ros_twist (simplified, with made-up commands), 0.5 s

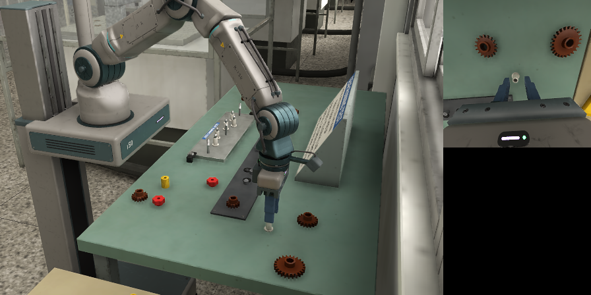R 615 -224 52, -1 0 -100, -1 -100 0, 32. Base. Camera 783 -1083 632, -29 86 -43, 95 31 0

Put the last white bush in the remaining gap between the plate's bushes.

twist: {linear: {x: -0.007, y: 0.006, z: -0.008}, angular: {x: 0.00, y: 0.00, z: 0.00}}
gripper: {position: 0.032}
cmd_vel: {linear: {x: 0.000, y: 0.000}, angular: {z: 0.000}}
